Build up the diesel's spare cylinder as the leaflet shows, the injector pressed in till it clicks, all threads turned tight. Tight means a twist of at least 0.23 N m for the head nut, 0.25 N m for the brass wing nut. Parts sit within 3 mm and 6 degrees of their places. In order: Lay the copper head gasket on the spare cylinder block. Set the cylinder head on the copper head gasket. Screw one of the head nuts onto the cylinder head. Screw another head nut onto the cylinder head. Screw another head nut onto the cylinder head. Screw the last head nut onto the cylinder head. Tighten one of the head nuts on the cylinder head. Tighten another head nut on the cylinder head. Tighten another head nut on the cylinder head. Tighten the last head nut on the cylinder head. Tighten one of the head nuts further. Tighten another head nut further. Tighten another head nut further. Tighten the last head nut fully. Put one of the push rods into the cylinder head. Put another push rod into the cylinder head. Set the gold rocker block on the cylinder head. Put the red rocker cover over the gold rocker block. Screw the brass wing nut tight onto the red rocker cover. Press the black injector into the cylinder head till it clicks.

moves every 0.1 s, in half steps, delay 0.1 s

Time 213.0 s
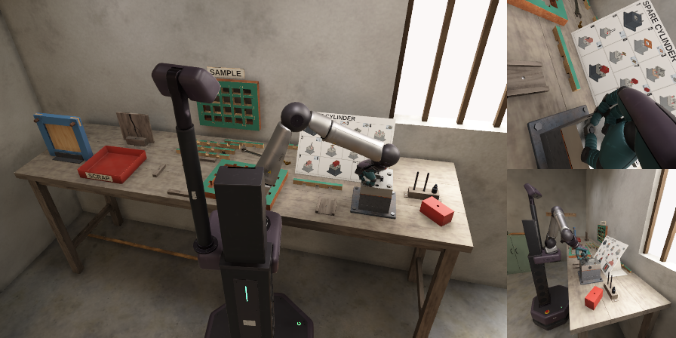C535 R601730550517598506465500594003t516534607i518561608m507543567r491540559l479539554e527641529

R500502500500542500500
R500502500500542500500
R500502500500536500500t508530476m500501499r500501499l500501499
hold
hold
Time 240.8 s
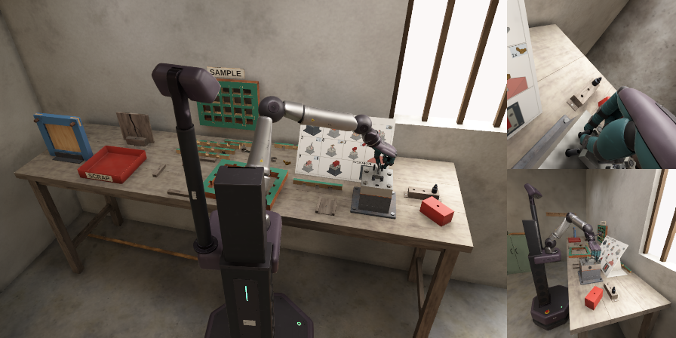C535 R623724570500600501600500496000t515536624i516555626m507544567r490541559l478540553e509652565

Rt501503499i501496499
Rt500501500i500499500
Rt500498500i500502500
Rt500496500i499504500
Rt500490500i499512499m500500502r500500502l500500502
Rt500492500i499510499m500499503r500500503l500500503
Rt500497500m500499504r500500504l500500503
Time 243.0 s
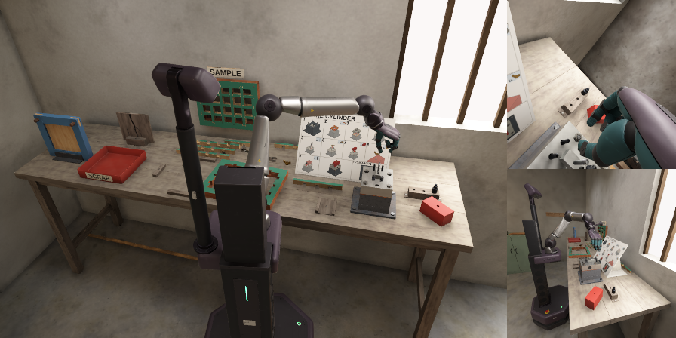C535 R623704570500600501600500496012t515528625i515566626m507544574r490540566l478539559e507648562

Rt499491501i500512502m499501512
Rt499477502i503525502m498509532
Rt500467499i506532499m498538546
Rt501470497i506526497m500558536
Ri505515497m502547516
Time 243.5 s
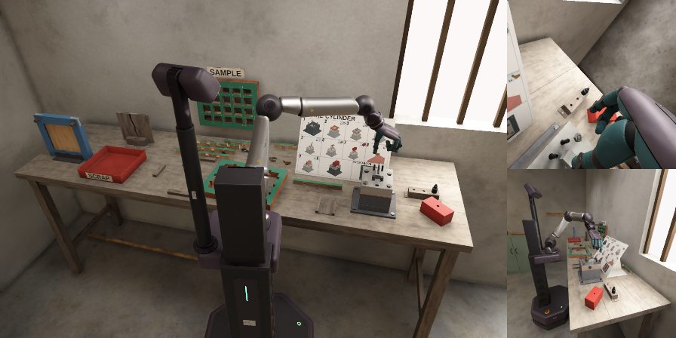C535 R623704570500600501600500496066t515500626i520596627m504566618r490540566l478539559e507648562

Rm502528502
Rm501510499
hold
hold
R475502506500498500500t500514501i501488501m500490500
R449506516500494500500t500516501i501485501m500487500
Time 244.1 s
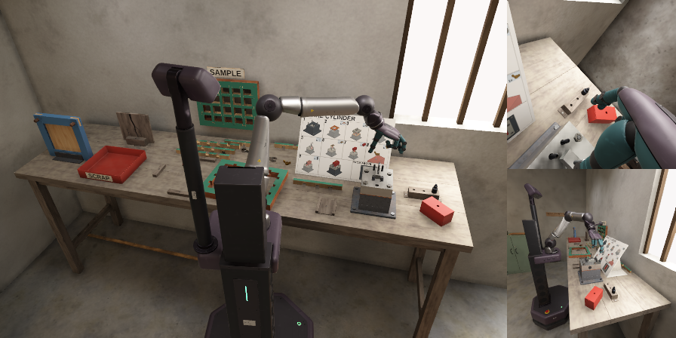C535 R623704570500600501600500496096t515488623i523606624m506606625r490540566l478539559e507648562

R412512527500490500500t500514500i500487500m500488500
R390516532500488500500t500511500i500489500m500488500e403474484
R375520537500488500500i500495500m500489500e391474479
R372522540500488500500i500495500m500495500
R372522540499488502500i500499500m501500500
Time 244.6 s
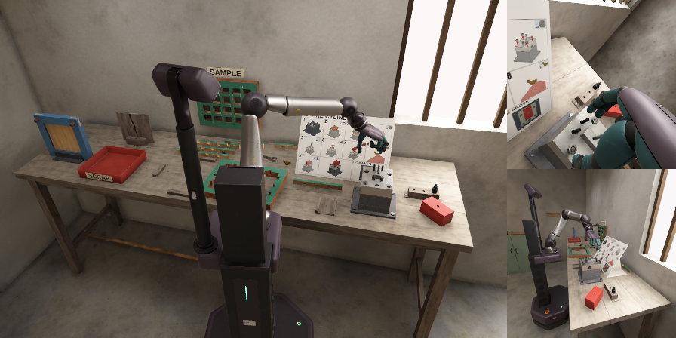C535 R605707576500600501600500503062t515509624i524586625m506586625r490540566l478539559e491644560

R373522538499486502500t500509500i500496500m500498500r500500499l501500499
R372522540499486502500t499500500i500499500m500499500r500500501l501500500
R372522540500486500500t500508500i500495500m500494500r500500499l500500499e398502465
R372522540500486500500t500496500i500501500m500499500r500500501l500500501
R372522540500486500500i500501500
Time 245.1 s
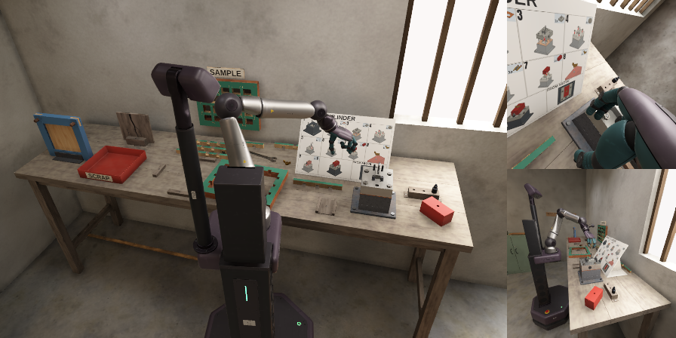C535 R578712584501600500599499512053t515514625i524582625m506583625r490540566l479539559e469641552

R370522542499486502500
R372522540499488502500
R372522540499488502500
R372522540499488502500
R372522540499486502500
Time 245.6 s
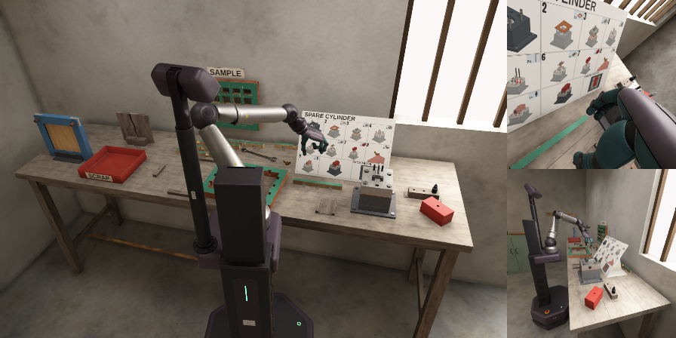C535 R550717594501600500598499522057t515511625i524583625m506583625r490540566l479539560e447646545

R373522541502486501500
R374522539502486501500
R374522539500486500500
R374522539499486502500
R374522539499486502500
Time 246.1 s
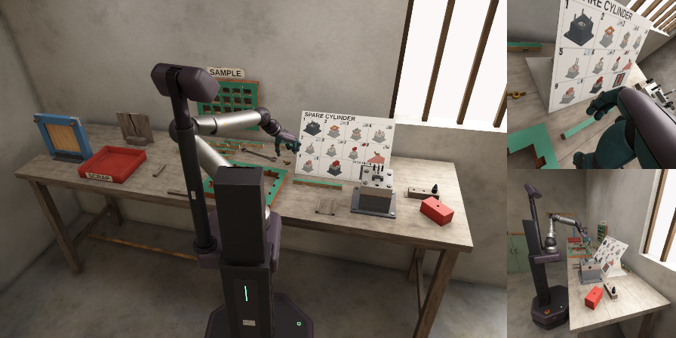C535 R523722603501600501595499531057t515511625i524583625m506583625r490540566l479539560e430654535

R374522539501486503500
R374522539501486503500
R373522541500486500500e455546466
R373522541500488500500e457548470
R373522541500488500500e462546475
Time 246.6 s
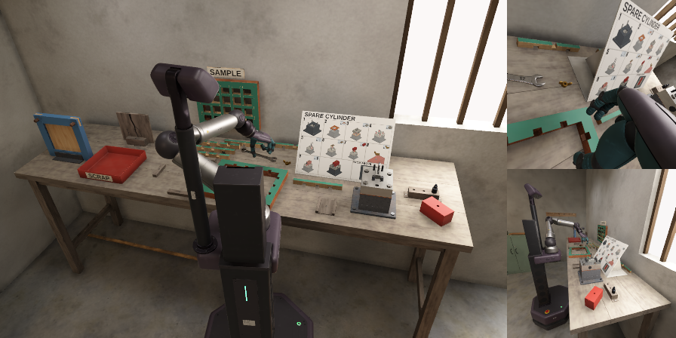C535 R495726611500600500591499541057t515511625i524583625m506583625r490540566l479539560e419663527

R374522539499486502500e468540479
R374520539501486503500
R374522539501486503500
R374522539501486503500
R374522539500486500500
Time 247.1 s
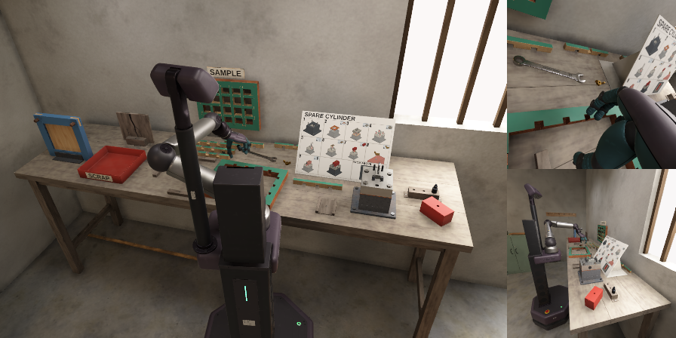C535 R468731620500600500587500550057t515511625i524583625m506583625r490540566l479539560e412672522

R373520541500486500500
R373522541500488500500e480542509
R373520541501488503500e482542515
R374522539501488503500
R374522539499486502500
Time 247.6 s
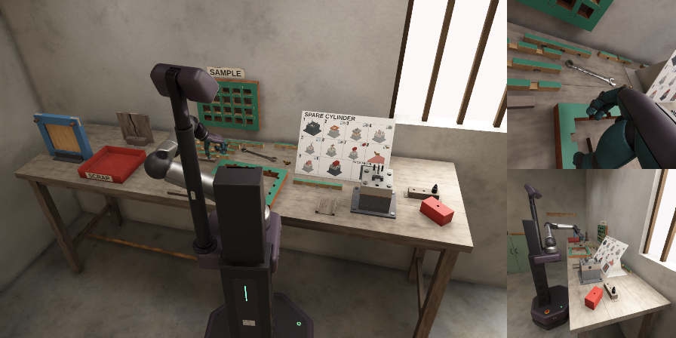C535 R440736629501600500582499558057t515511625i524583625m506583625r490540566l479539560e407680523

R376522540500486500500
R379524540500486500500
R388526536502488501500e492542537
R417534525e492540530
R451540515501494503500e493534519
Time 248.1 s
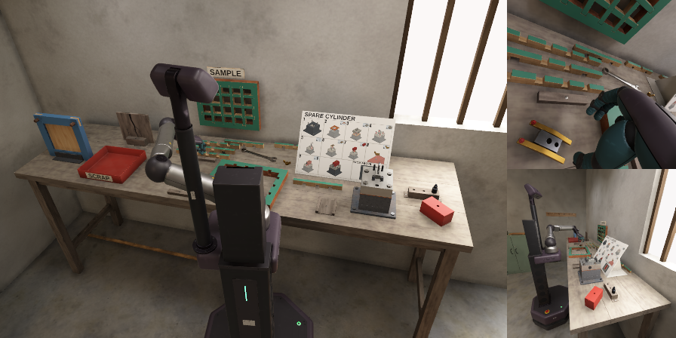C535 R413741638501600500576499565057t515511625i524583625m506583625r490540566l479539560e405688530

R481532505
hold
hold
R501498498500500500500
hold
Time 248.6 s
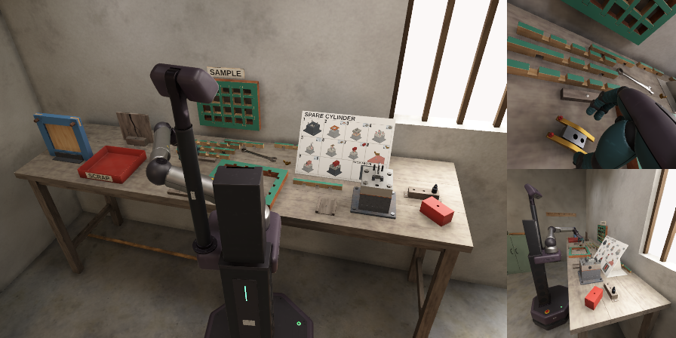C535 R407747640500600500574500567057t515511625i524583625m506583625r490540566l479539560e404692532

hold
hold
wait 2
R505496496
hold
hold
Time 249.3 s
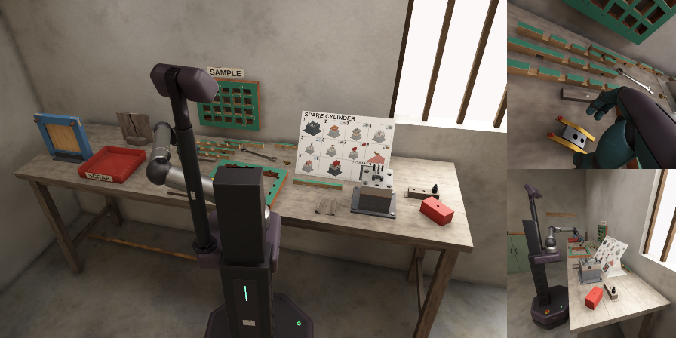C535 R407747640500600500574500567057t515511625i524583625m506583625r490540566l479539560e405692532

hold
hold
R503516499
R505534499500498500500
R505554499
R504558498
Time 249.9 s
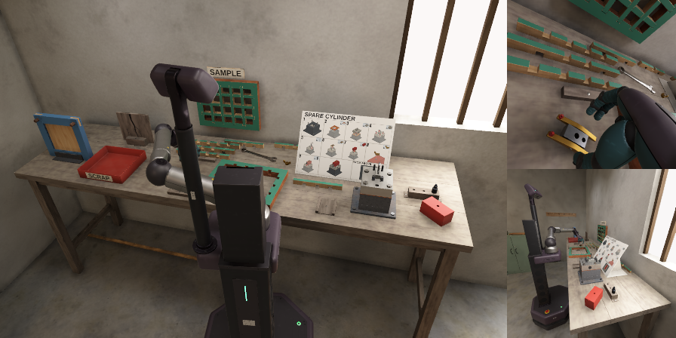C535 R407750640500600500574500568057t515511625i524583625m506583625r490540566l479539560e404693532

R501550498
R501536498
R501518498
hold
hold
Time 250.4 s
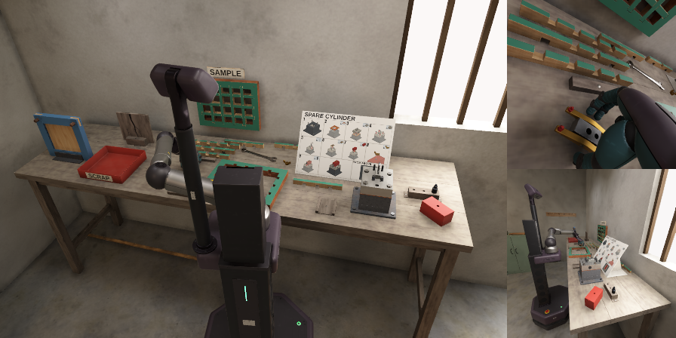C535 R407759640500600500573500568057t515511625i524583625m506583625r490540566l479539560e403697532

hold
Rt500505500i500495500m500495500
hold
Rt500505500i500495500m500495500
Rt500504500i500495500m500495500
Rt500504500i500495500m500495500
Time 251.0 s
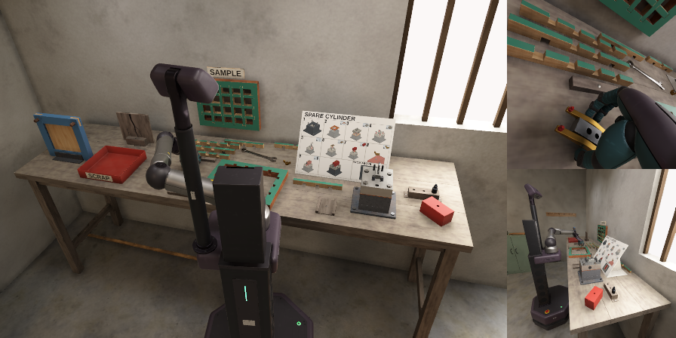C535 R407759640500600500573500568046t515516625i524577625m506577625r490540566l479539560e403697532

Rt500504500i500495500m500495500
Rt500504500i500495500m500495500
Rt499500500i500495500m500498500
Rt500505499i500498499m500498499r500500499l500500499
Rt501511498i499497499m500496499r500500497l500500497
Rt501517497i499495499m500494498
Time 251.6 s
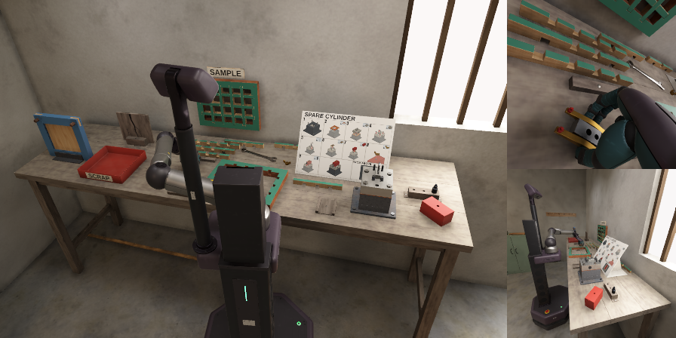C535 R408759640500600500573500568038t515518625i524571626m506572625r490540566l479539560e403697532

Rt501515497i499494499r500500497l501500497
R503494499t501515497i499492499m500492498r500500497
R503486499r500500497l501501498
R505472499r500500497l500500498
R509458496
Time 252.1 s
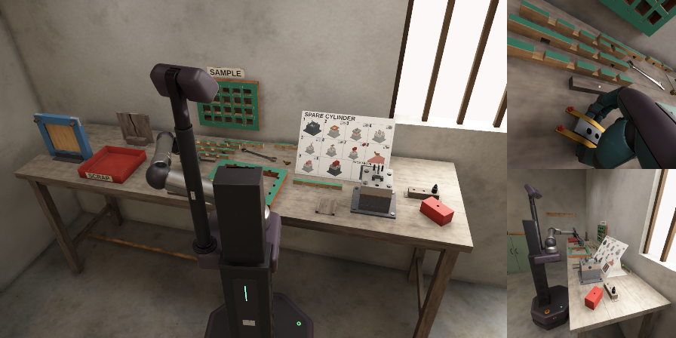C535 R408759640500600500573500568036t515520624i523572626m507572625r490540561l479540555e403697532

R532450486502504501500r500500497l500500498e502478485
R565450473500508500500e502472473
R598454461500514500500
R616460453500516500500r499501499l500501499
R626464449500518500500
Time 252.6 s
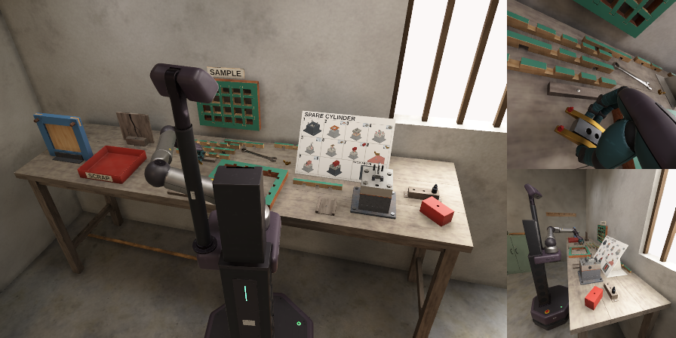C535 R416750637500600500576500565036t515520624i523571626m507572625r491540558l479540553e404691528

R628466448500518500500e508464470
R628468448500518500500r500501499l500501499
R627468450500520500500
R627468450500520500500
R627468450501518498500r500502499
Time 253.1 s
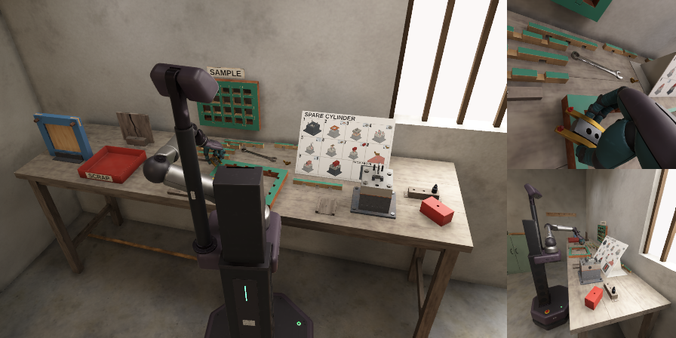C535 R443743627499600500584500554036t515520624i523571626m507572625r490541557l478542551e406682522

R627466450501518498500e514472497
R627468450498518499500
R627468450498518499500
R628468448500518500500
R628466448501518498500
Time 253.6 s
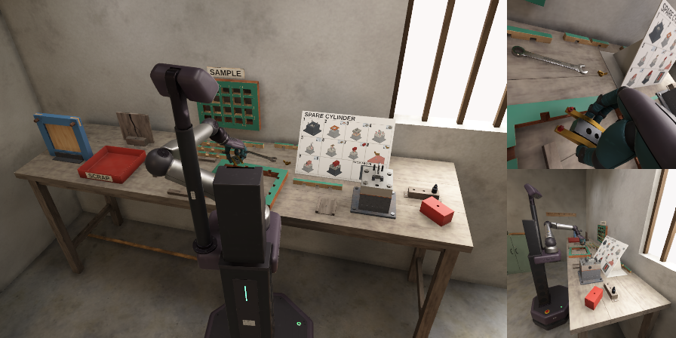C535 R470737616500600500591500542036t515520624i523571626m507572625r490543556l478542551e410675522

R628468448501520498500
R627468450500520500500e524472533
R627468450500520500500e529470541
R627468450500518500500
R629468451500518500500
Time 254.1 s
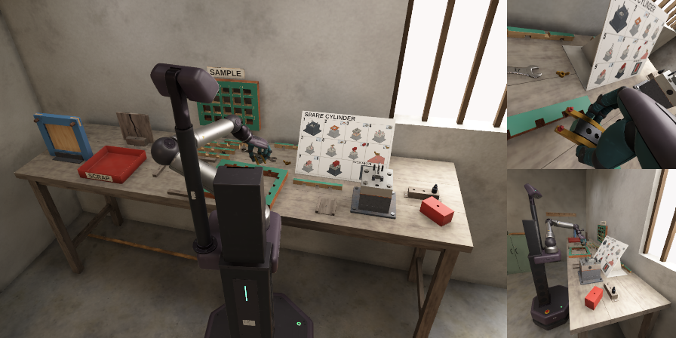C535 R498730606500600500596500529036t515520624i523571626m507572625r490543556l478542551e416667528

R627468450500518500500
R627468450499518497500
R627468450499518497500
R628468448501518498500
R628468448500518500500
